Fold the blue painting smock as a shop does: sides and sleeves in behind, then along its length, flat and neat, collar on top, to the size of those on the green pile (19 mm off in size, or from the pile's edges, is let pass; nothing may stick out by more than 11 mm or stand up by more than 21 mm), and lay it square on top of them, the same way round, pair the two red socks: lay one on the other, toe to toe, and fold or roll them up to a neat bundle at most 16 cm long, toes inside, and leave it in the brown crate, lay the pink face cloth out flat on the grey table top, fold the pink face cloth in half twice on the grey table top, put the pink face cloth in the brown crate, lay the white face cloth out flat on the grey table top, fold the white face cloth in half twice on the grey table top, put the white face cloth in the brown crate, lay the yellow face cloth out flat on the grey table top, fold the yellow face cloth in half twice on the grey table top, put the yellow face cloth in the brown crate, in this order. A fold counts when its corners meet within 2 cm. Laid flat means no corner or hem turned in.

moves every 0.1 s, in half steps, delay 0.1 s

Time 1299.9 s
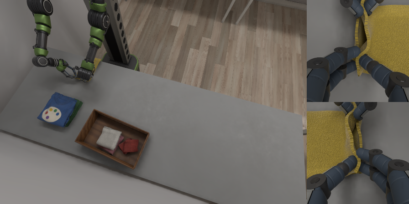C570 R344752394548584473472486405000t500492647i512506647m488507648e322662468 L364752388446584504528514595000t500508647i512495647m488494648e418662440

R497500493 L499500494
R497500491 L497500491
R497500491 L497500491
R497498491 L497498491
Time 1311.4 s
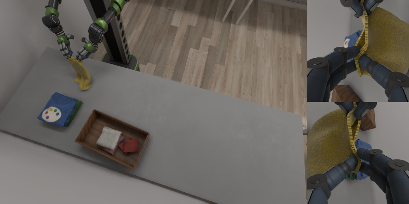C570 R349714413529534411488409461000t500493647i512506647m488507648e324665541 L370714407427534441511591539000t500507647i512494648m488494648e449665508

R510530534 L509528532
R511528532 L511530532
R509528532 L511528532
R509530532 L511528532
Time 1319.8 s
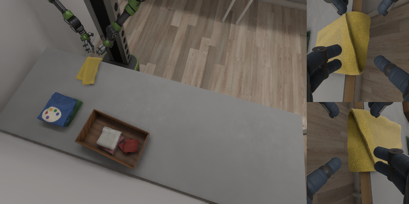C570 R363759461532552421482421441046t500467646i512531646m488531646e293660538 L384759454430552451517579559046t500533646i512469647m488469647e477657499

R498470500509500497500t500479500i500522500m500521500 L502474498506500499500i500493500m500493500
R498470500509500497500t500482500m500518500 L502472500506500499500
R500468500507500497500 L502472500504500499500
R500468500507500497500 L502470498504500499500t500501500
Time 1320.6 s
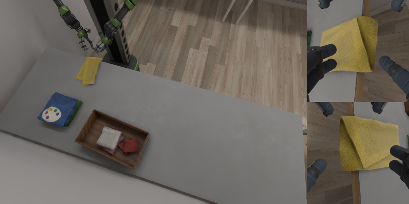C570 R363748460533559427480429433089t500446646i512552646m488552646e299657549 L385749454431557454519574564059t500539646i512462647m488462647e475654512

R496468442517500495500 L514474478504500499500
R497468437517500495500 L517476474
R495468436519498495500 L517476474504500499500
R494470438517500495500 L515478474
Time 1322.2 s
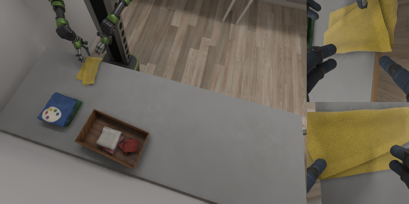C570 R363744431514590458482461410089t500446646i512552646m488552646e323671518 L392742444445565447520571567060t500539646i512462647m488462647e468653520

R503506468520504516500 L505500493499492494500
R503508470518504513500 L503500492499492494500
R503506470518506513500 L503500494497494493500
R503506470518506515500 L503498494497494491500
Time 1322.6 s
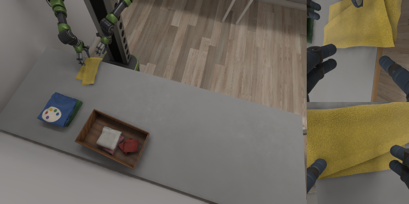C570 R363745426505594467483469407089t500446646i512552646m488552646e327671509 L393742442450566445519571568060t500539646i512462647m488462647e469654518

R503506468520504516500 L505498495497492491500
R503508470520504514500 L505498495499492492500
R505516470521500508500
R505524472520496501500 L500500498
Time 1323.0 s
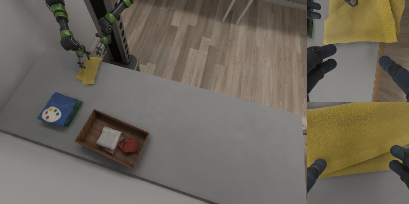C570 R364747421496598479483479404089t500446646i512552646m488552646e332670496 L394742441455568442520571568060t500539646i512462647m488462647e472654514

R505530472521494496500
R505530472521492494500
R505530472521492494500
R506528475519492495500
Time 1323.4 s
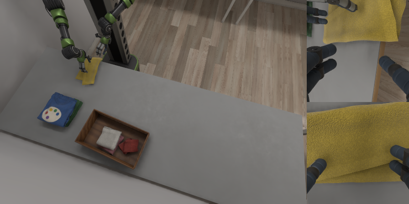C570 R365752416498600492486492401089t500446646i512552646m488552646e336667482 L394742441456569442520570568060t500539646i512462647m488462647e472654514

R503518484513496496500
hold
hold
hold
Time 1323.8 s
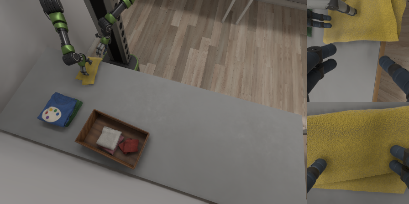C570 R366755413500600500489500401089t500446646i512552646m488552646e339662470 L394742441456569442520570568060t500539646i512462647m488462647e472654514

hold
R500500502
hold
hold
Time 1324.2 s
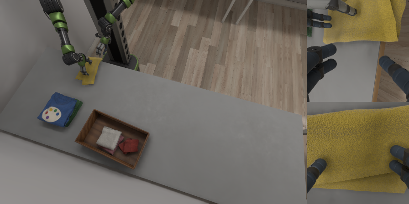C570 R366755413500600500489500401089t500446646i512552646m488552646e339662470 L394742441456569442520570568060t500539646i512462647m488462647e472654514

L498498502
R500498502 L497498504
hold
hold
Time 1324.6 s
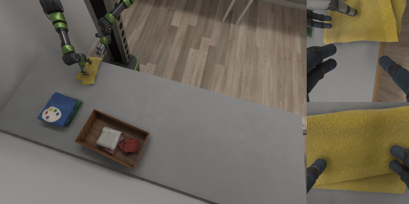C570 R366755413500600500489500401089t500446646i512552646m488552646e339662470 L394742441456569442520570568060t500539646i512462647m488462647e473654513

hold
R500504502
R500508502
R500510502
R500510502
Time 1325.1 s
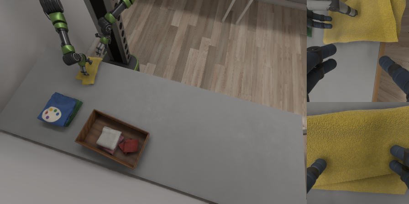C570 R366756413500600500489500401089t500446646i512552646m488552646e340662469 L394742441456569442520570568060t500539646i512462647m488462647e473654513

R500510502
R500510502
R498512502
R498510502
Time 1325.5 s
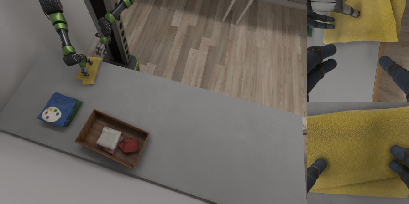C570 R366758413500600500489500401089t500446646i512552646m488552646e340661468 L394742441456569442520570568060t500539646i512462647m488462647e473654513

R498508502
Rm500501500
hold
Ri500501501
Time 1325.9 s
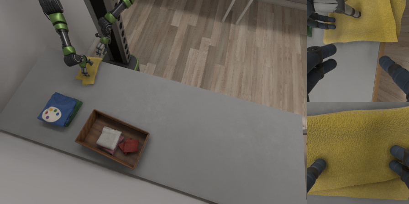C570 R366759413500600499489499401090t500445645i512552646m488552646e340660467 L394742441456568442520570568060t500539646i512462647m488462647e473654513

hold
R498504502i500502501
R497504495500506500500t500501500i500502500m500502501
R492504488500512500500
R491504482500518500500
R489504480502518500500
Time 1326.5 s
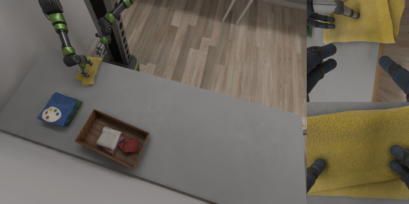C570 R365759412500600499484499401090t500445645i512553647m488553647e340660466 L394742441456568442520571568060t500539646i512462647m488462647e473654513

R489504480502518500500
R487504482500518500500m500501500
R487504482500520500500
R489504484500520500500
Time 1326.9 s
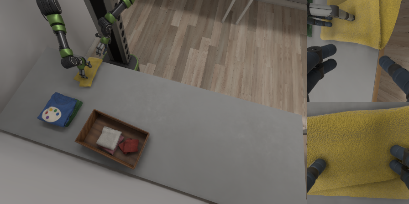C570 R364759408500600499474499404090t500445645i512553647m488553647e340658462 L394742441456568442520570568060t500539646i512462647m488462647e473654513

R490504488502520500500m500501499
R491504494502520498500t500502500
R492504499500520498500
R493504503500520500500i500502499m500501500
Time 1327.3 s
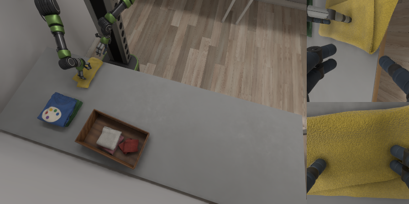C570 R363759405500600500462500407090t500446645i512553647m488553646e339656460 L394742441456568442520570568060t500539646i512462647m488462647e473654513

R493504505500520500500
R493504505502520500500
R493504505502520500500i500501500
R493504505500520500500t500500501
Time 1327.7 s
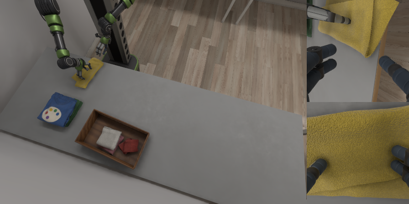C570 R362759406500600500452500412090t500447645i512554646m488554646e337658462 L394742441456569442520570568060t500539646i512462647m488462647e473654513

R493504505500520500500i500500501m500499501
R493504505500520498500
R493504503500520498500t500499500
R493504505500520500500m500499500
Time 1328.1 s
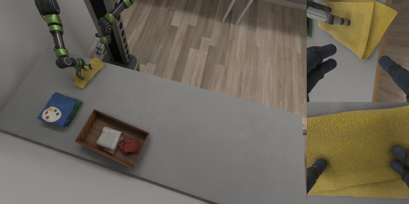C570 R361759406500600499442500419090t500447646i512554647m488554647e336659464 L394742441456569442520570568060t500539646i512462647m488462647e473654513

R493504505500520500500m500498500
R493504505500520500500i500500501
R493504505500520500500
R493504505502520500500
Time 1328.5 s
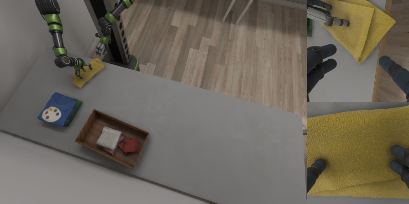C570 R360759406500600499432499427090t500446646i512553647m488553646e334661467 L394742441456569442520570568060t500539646i512462647m488462647e473654513

R495504507502520498500i500500499
R494506509500520498500
R494506513500518500500
R493504515500518500500
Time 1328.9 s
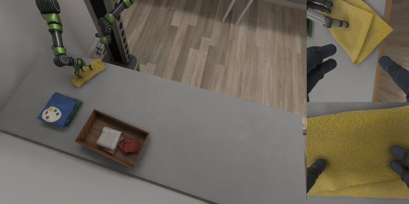C570 R360759406500600499425500434090t500446646i512553646m488553646e333662469 L394742441456569442520570568060t500539646i512462647m488462647e473654513

R493504515502518500500m500499501
R495504515502520498500
R495504515500518498500
R493506515500518500500i500500501
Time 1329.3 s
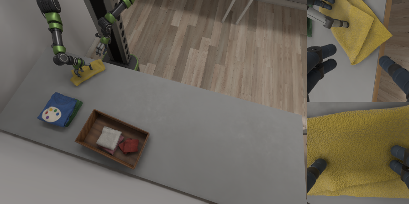C570 R359759408500600500418500443090t500446646i512553646m488553647e332664473 L394742441456569442520570568060t500539646i512462647m488462647e473654513

R493506515500518500500
R495504515502518500500m500499500
R495504517502518498500
R495506515500518498500
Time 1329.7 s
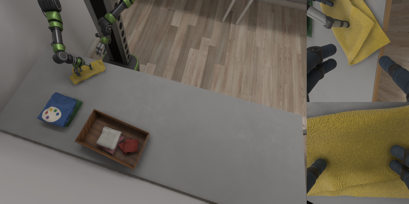C570 R358759410500600499412500453090t500446646i512553647m488553647e331666479 L394742441456569442520570568060t500539646i512462647m488462647e473654513

R493506515500520498500
R493506515500518500500
R495504515502518500500
R495506517502518500500
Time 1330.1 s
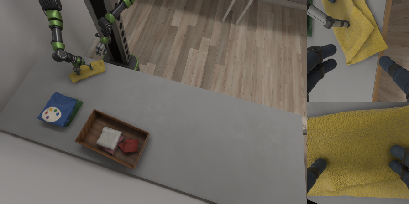C570 R357759411500600499408500462090t500446646i512553647m488553647e330667482 L394742441456569442520570568060t500539646i512462647m488462647e473654513

R495506519502520498500
R494506523500520498500
R495504528500520498500
R495504530500520498500
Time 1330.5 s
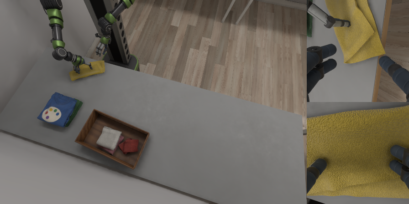C570 R357759414500600499404500473090t500446646i512553647m488553647e330668487 L394742441456569442520570568060t500539646i512462647m488462647e473654513

R495506530502520500500i500501500
R495506530502520500500
R495506528500520500500t500499499
R495506530500520498500
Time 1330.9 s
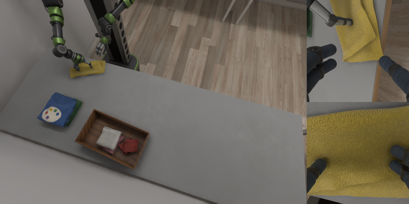C570 R356759418500600499401500484090t500446646i512553647m488553647e329670493 L394742441456569442520570568060t500539646i512462647m488462647e473654513

R495504530500520498500
R495504528502518498500t500499500i500500499
R497506520
R498506512500506498500
